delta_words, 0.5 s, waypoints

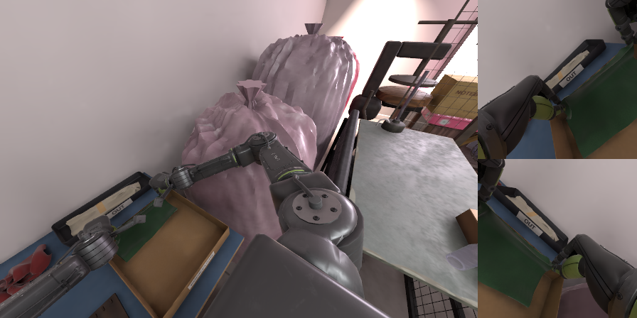R -336 559 429, -25 95 15, -88 -29 37, 0, tips 12 41 125, 17 50 125, 6 45 63, -10 43 56, -22 42 51. L -443 560 256, -25 96 16, 70 29 -65, 0, tips 18 -39 125, 17 -51 126, 6 -45 63, -10 -43 56, -22 -42 51. Base. Head -54 40. Camera 1427, 0 65 76, 100 0 0

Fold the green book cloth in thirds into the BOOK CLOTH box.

R right 0 tipaway 0t505522491i504480491m500500500r500500500l500500500 L right 1 up 1 tipaway 0t499476490i504522490m500500500r500500500l500500500 B500501500
